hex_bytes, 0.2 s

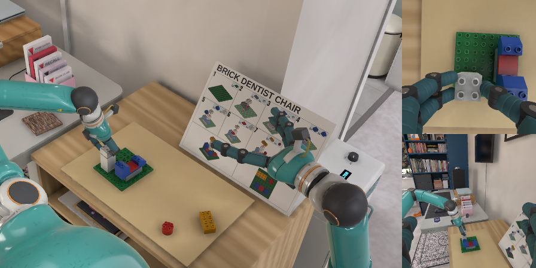R 153 638 729, -61 7 79, 79 -3 61, 126, tips 0 -75 146, 12 74 147, -12 74 147. L -174 1043 1073, 19 95 26, 75 3 -66, 25, tips 0 21 144, 12 -22 146, -12 -22 146. Base. Camera 1140, 6 67 74, 100 -9 0

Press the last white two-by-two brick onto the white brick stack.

8008008008008008000008008008008008008008008008007FC80080A80C8047E7EB1800800800800800800800800800800800800
